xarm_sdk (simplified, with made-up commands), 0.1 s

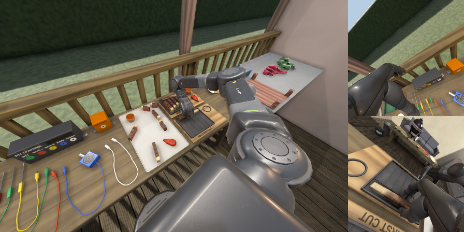R 391 -464 42, 0 0 -100, -100 9 0, 23, tips 15 27 125, 24 65 125, 7 65 125, -10 42 56, -22 42 51. L 559 233 441, 0 0 -100, -100 0 0, 96, tips 15 12 123, 21 -106 124, 4 -106 125, -13 -107 122, -28 -104 102. Base. Head -41 47. Camera 75 -54 613, 48 -45 -76, -65 -76 3
right.set_servo_cartesian([391.0, -463.9, 41.5, -179.9, 0.1, -95.4])
right.set_gripper_position(205)
right.move_thumb(15.2, 26.9, 124.5)
right.move_index(24.2, 64.7, 125.4)
right.move_middle(6.6, 65.4, 125.3)
right.move_ring(-10.1, 42.3, 56.2)
right.move_little(-21.8, 41.6, 50.8)
left.set_servo_cartesian([559.4, 232.7, 441.1, 179.8, 0.0, -90.0])
left.set_gripper_position(850)
left.move_thumb(15.1, 12.0, 123.1)
left.move_index(21.1, -105.7, 124.2)
left.move_middle(4.0, -106.2, 125.3)
left.move_ring(-12.5, -106.9, 121.5)
left.move_little(-28.1, -104.4, 102.2)
base.move(0.0, 0.0, 0.0)
head.move(-40.9, 47.0)

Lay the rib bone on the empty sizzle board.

right.set_servo_cartesian([390.8, -462.9, 52.3, -179.9, 0.1, -95.4])
right.set_gripper_position(235)
right.move_thumb(15.2, 25.5, 124.5)
right.move_index(24.2, 67.7, 125.4)
right.move_middle(6.6, 68.4, 125.2)
right.move_ring(-10.6, 41.8, 56.8)
right.move_little(-21.4, 41.6, 50.8)
left.set_servo_cartesian([559.2, 232.8, 441.3, 179.8, -0.1, -90.0])
base.move(-0.1, -0.2, 0.0)
head.move(-40.8, 47.0)
